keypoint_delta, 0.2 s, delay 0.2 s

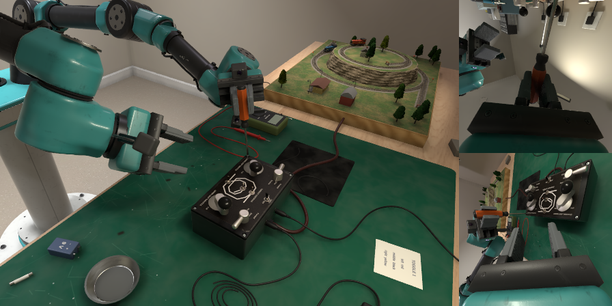R -73 316 419, 81 50 30, -13 66 -74, 44. L 38 280 541, 3 1 -100, 99 -15 2, 17. Camera 465, 3 60 80, 100 -4 0

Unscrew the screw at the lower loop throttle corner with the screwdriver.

R500500500500500500500500500 L467506493552494518588487507
